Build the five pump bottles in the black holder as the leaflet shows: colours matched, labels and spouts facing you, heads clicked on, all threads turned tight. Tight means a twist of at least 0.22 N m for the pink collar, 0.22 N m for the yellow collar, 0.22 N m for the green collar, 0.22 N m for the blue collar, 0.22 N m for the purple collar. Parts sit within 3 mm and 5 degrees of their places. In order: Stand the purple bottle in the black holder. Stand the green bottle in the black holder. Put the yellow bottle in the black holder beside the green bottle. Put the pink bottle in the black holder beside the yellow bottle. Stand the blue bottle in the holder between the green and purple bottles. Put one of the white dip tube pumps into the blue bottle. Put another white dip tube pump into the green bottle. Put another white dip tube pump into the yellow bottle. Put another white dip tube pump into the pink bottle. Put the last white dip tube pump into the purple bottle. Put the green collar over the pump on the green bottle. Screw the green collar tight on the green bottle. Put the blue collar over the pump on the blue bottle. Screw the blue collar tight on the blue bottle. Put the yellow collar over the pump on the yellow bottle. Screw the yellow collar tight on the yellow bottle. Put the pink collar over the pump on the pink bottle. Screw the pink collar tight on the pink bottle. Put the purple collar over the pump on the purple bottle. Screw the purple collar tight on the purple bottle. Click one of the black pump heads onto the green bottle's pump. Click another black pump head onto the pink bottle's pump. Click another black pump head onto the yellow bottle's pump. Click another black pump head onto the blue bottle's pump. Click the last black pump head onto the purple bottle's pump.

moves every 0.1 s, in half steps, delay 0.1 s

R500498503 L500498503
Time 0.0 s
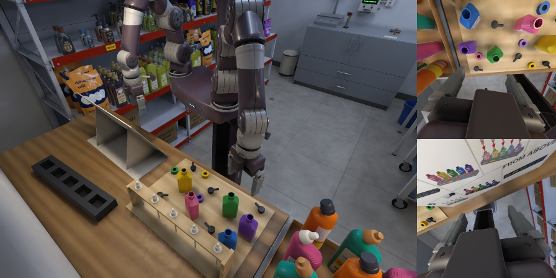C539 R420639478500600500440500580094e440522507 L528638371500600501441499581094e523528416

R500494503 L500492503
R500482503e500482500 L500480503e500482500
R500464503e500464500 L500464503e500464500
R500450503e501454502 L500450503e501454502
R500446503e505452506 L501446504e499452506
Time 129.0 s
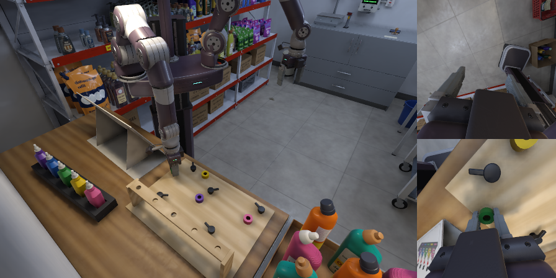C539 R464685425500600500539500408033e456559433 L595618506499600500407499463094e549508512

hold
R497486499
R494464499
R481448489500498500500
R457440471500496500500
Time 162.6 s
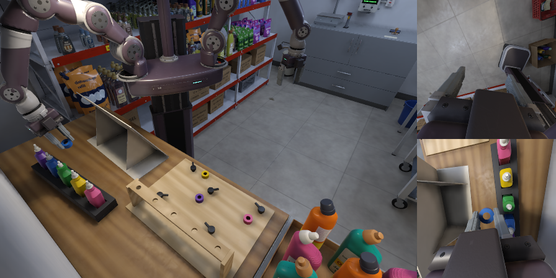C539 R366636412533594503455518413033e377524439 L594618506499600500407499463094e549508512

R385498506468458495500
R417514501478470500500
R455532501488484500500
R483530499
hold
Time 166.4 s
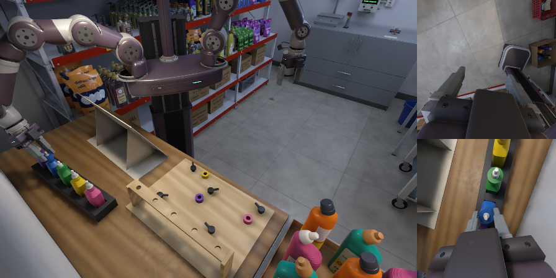C539 R343655413537592493482500402033e357548443 L594618506499600500407499463094e549508512

hold
R500498500500500500514
hold
hold
hold
R501500502499494506500
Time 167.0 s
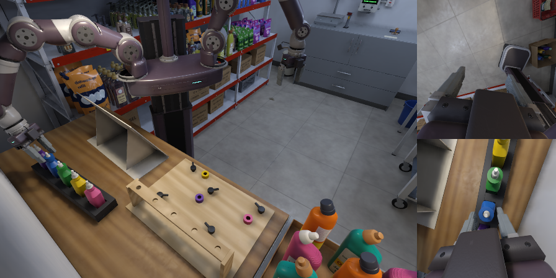C539 R343655413538592493482500402047e357548443 L594618506499600500407499463094e549508512

R503504501496482512500
R504506502493466522500
R503504501490448533500
R503500501492438539500
R503498501496436538500
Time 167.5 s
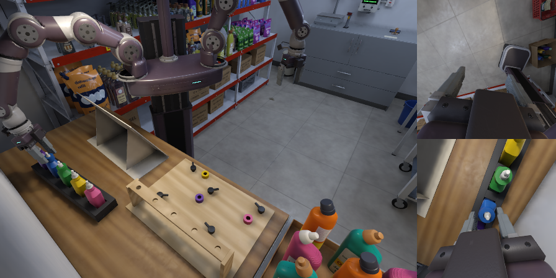C539 R343656413524597496506494400047e360544441 L594617506499600500407499463094e549508512

R500498500499444532500
R500498500503460522500
R500498500502476513500
hold
R499500503501498502500
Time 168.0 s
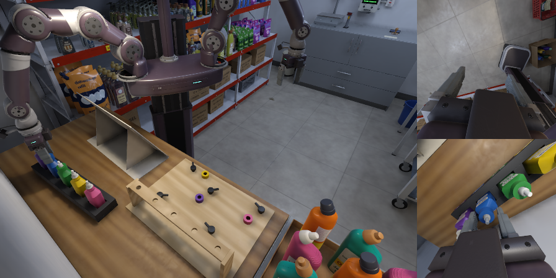C539 R344656413501600500549499413047e368538437 L594618506499600500407499463094e549508512

hold
hold
R501498502500500500460
R501498502500500500460
R500498500500500500462
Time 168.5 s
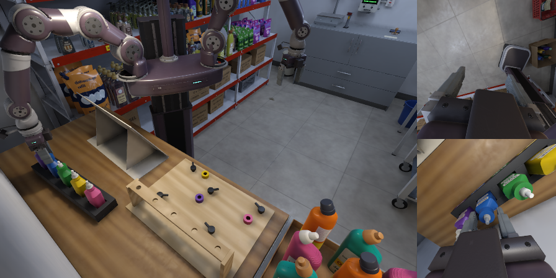C539 R344656413500600500550500413038e368538437 L594618506499600500407499463094e549508512

hold
hold
hold
R501500502500522500500
R501500502500564500500
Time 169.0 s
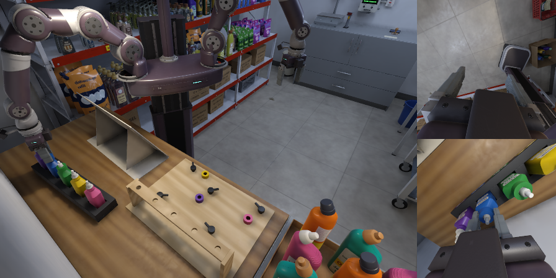C539 R344656413500600500548500412033e368538437 L594618506499600500407499463094e549508512

R501500502500598500500
R501502502500610500500
R501502502500612500500
R500502500500612500500
R500502500500612500500
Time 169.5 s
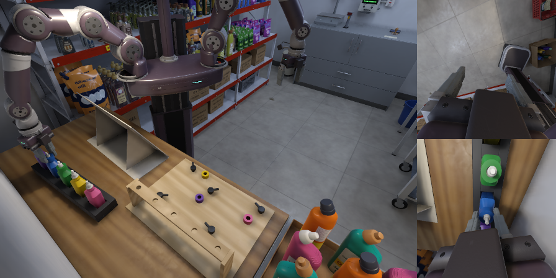C539 R344656413500600500460500408033e368538437 L594618506499600500407499463094e549508512

R500502500500612500500
R500502500500614500500
R500502500500614500500
R500502500500612500500
R500502500501612502500
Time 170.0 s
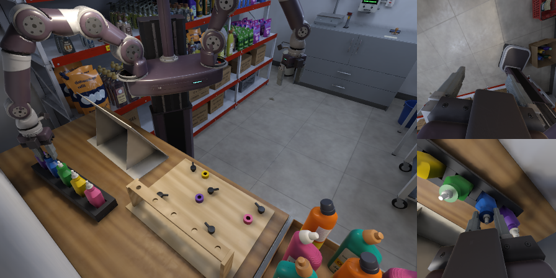C539 R344656413500600500401500487033e368538437 L594618506499600500407499463094e549508512

R500502500501612502500
R500502500500612500500
R500502500500612500500
R498502501500612500500
R498502501501614502500
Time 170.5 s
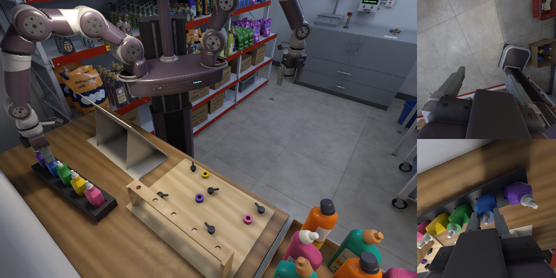C539 R344656413500600500438500578033e368539437 L594618506499600500407499463094e549508512

R500502500501614502500
R501502502501612502500
R499502503500612500500
R499502503500612500500
R501502502500612500500
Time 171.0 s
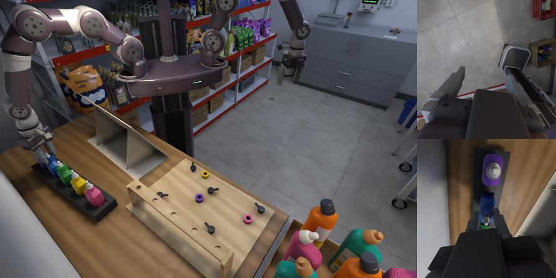C539 R344657413500600500536500593033e368539437 L594618506499600500407499463094e549508512

R501502502500612500500
R501502502500614500500
R501502502502614499500
R501502502502612499500
R501502502500612500500
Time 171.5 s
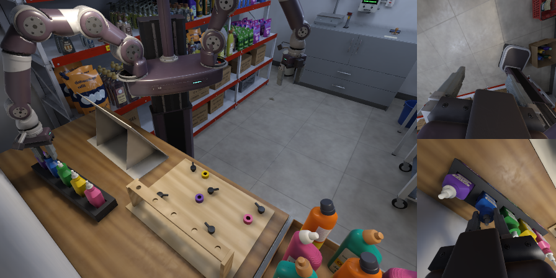C539 R344657413500600500599500516033e368539437 L594618506499600500407499463094e549508512

R501502502500612500500
R501502502500592500500
R501500502500550500500
hold
hold
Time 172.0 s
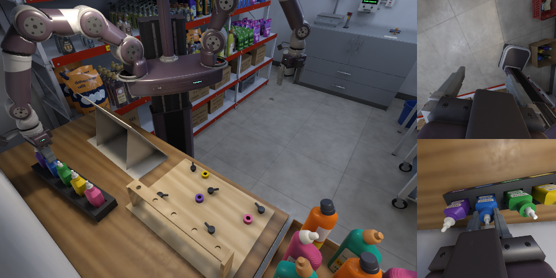C539 R344657413499600500584500446033e368539437 L594618506499600500407499463094e549508512

R501500502501454497513
R501500502501408497500
R500500500500388500500
R500500500500386500500
R500500500499388498500
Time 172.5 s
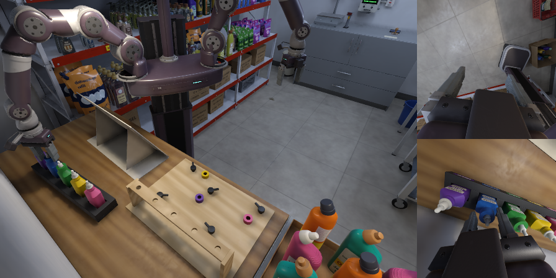C539 R344657413500600500600500507046e368539437 L594618506499600500407499463094e549508512

R500498500499388498500
R500498500499388498500
R501498502500386500500
R501500502500388500500
R501498502499388498500
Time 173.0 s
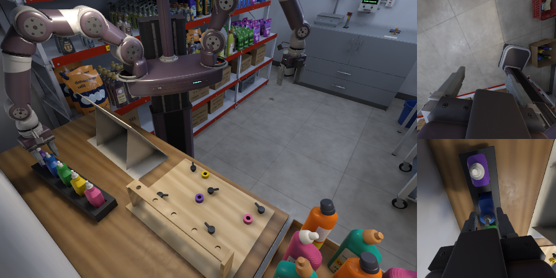C539 R344657413500600501545500589046e368539437 L594618506499600500407499463094e549508512

R500498500499388498500
R498498501500388500500
R501498502500388500500
R501498502500388500500
R501500502499388498500
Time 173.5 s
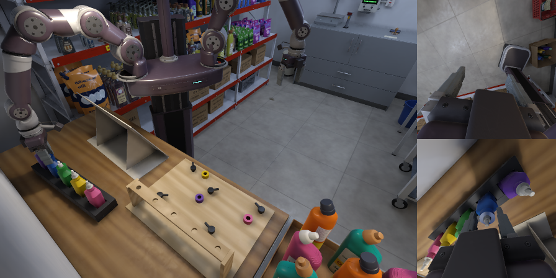C539 R344657413500600500446500584046e368539437 L594618506499600500407499463094e549508512

R500500500499388498500
R500498500500388500500e495496496 Le500502500
R501498502500388500500
R501500502500388500500
R498498501500388500500
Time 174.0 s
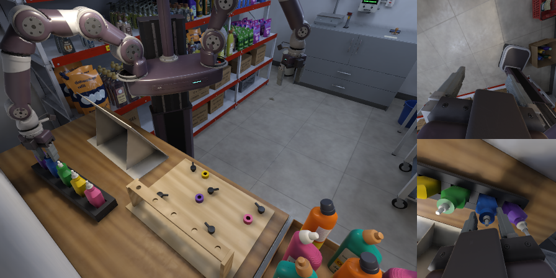C539 R344657413500600500401500487046e368539437 L594618506499600500407499463094e549508512

R498498501500386500500
R501498502499388498500
R501498502499388498500
R500498500498388501500
R500498500498388501500
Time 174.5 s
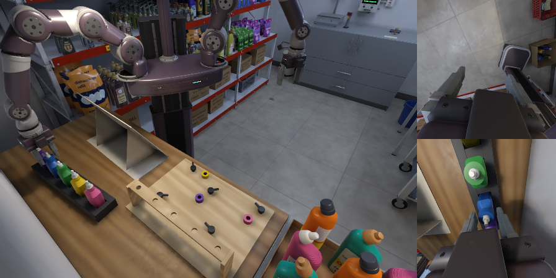C539 R344657413500600500452500412046e368539437 L594618506499600500407499463094e549508512

R501498502500388500500
R501498502500388500500
R501500502499396498500
R501500502499434498500
R499498503500474500500
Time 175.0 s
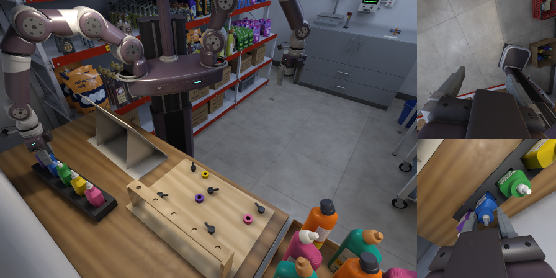C539 R344657412501600500545500411046e368539437 L594618506499600500407499463094e549508512

hold
hold
R501500502500548500481
R501500502500594500500
R500500500500612500500
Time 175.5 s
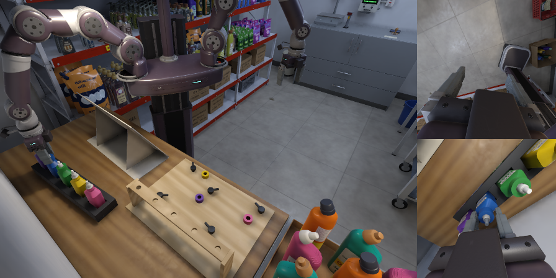C539 R344657413500600500529500404033e368539437 L594618506499600500407499463094e549508512

R500500500500612500500
R501500502501612502500
R501500502501612502500
R503500501500612500490
R500500500500612500500
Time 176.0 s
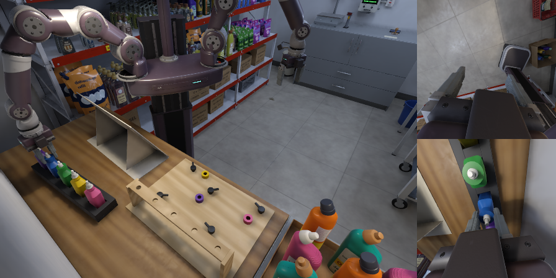C539 R344657413500600500433500426033e368539437 L594618506499600500407499463094e549508512

R500500500500614500500
R500500500500614500500
R501500502500612500500
R501500502500612500500
R501500502500612500500
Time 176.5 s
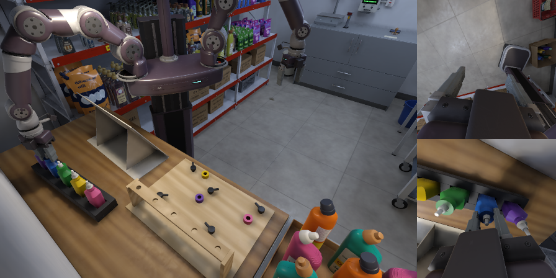C539 R344657413499600500402499520033e368539437 L594618506499600500407499463094e549508512

R500500500500612500500
R500500500500612500500
R501500502500614500500
R501500502500614500500
R501500502500612500500
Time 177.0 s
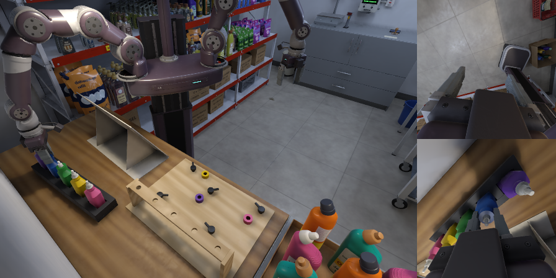C539 R344657413499600501467499595033e368540437 L594618506499600500407499463094e549508512

R501500502500612500500
R501500502498612501500
R501500502498612501500
R500500500500612500500
R500500500500614500500
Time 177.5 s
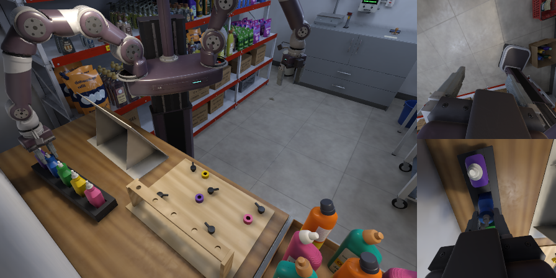C539 R344658413500600500564500577033e368540437 L594618506499600500407499463094e549508512

R500500500500612500500
R501500502498612501500
R501500502498612501500
R500500500500612500500
R500500500500606500500
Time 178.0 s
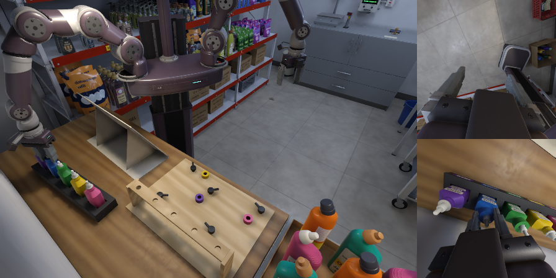C539 R344658413500600500599500484033e368540437 L594618506499600500407499463094e549508512

R500498500500568500500
hold
R501498502500504500500
hold
hold
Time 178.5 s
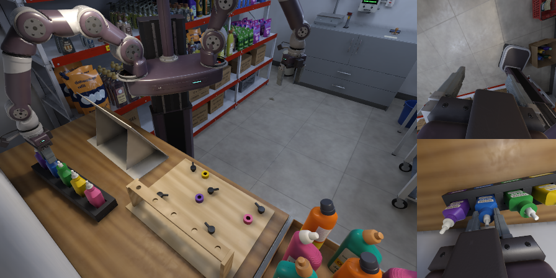C539 R344658413500600500584500446033e368540437 L594618506499600500407499463094e549508512

R500498500500454500512
R500498500500410500500
R501498502499392498500
R501498502499390498500
R500498500500390500500
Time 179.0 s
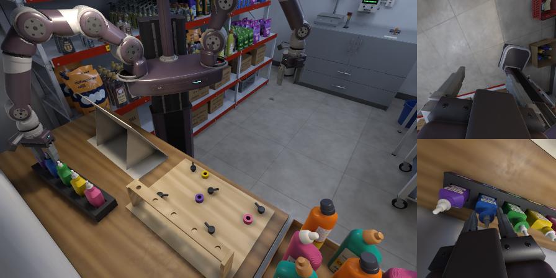C539 R344658413500600500600500505045e368540437 L594618506499600500407499463094e549508512

R500498500500388500500e496496493 Le500502500
R501500502500390500500
R501500502499390498500
R501500502499390498500
R498498501500390500500
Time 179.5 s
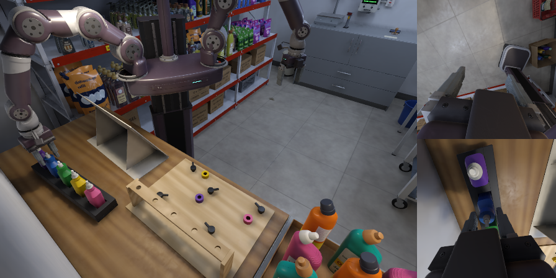C539 R344658412500600500548500588045e367539436 L594618506499600500407499463094e549508512

R501498502500390500500
R501498502500390500500
R501498502500390500500
R500498500499390498500
R500498500499390498500
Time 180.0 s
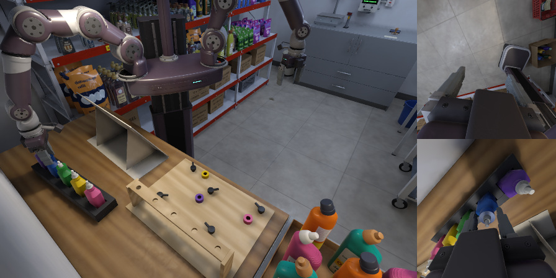C539 R344658413500600500451500587045e368539437 L594618506499600500407499463094e549508512

R499500503500396500500
R499500503500434500500
R501498502500476500500
hold
hold
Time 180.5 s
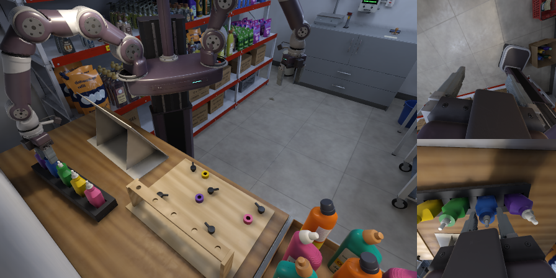C539 R344658413500600500410500544045e367539437 L594618506499600500407499463094e549508512

R500498500500544500482
R500500500500588500500
R501500502500608500500
R501500502500608500500
R501500502500608500500
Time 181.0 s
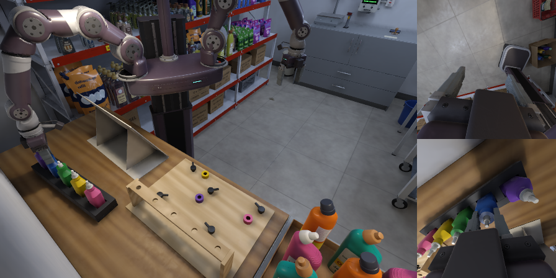C539 R344658413500600500452500588033e368539437 L594618506499600500407499463094e549508512

R501500502500608500490
R501500502500608500500
R501500502502608499500
R500500500502608499500
R501500502500608500500
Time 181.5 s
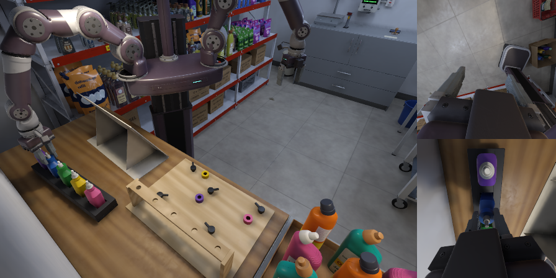C539 R344658413500600500547500588033e368540437 L594618506499600500407499463094e549508512

R501500502500608500500
R500500500500608500504
R500500500500610500492
R501500502501604502490
R501498502502578499490
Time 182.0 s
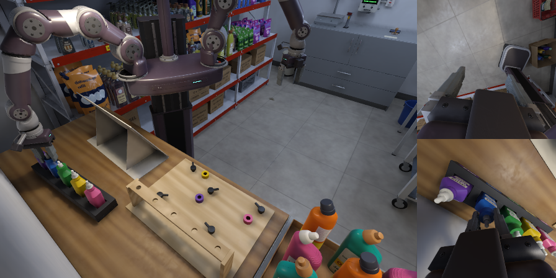C539 R344658413500600500599500510033e367540437 L594618506499600500407499463094e549508512

R500498500500546500490
R501498502500522500500
R501498502
hold
hold
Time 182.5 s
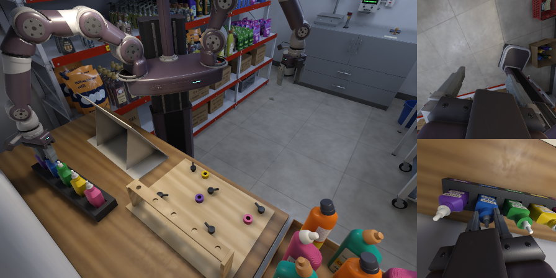C539 R344658413500600500598500481033e368540437 L594618506499600500407499463094e549508512

hold
hold
R501498502500514500500
R501498502500526500500
R501498502500522500500
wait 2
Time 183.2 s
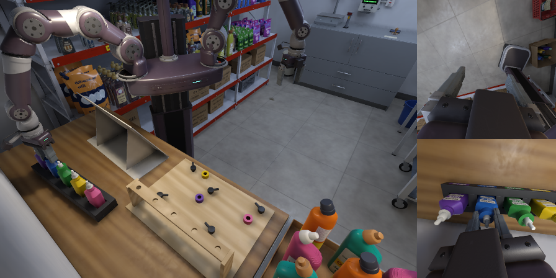C539 R344658413500600500595500469032e368540437 L594618506499600500407499463094e549508512

R500498500500514500500
R500498500500526500500
R501498502500520500500
hold
R501498502
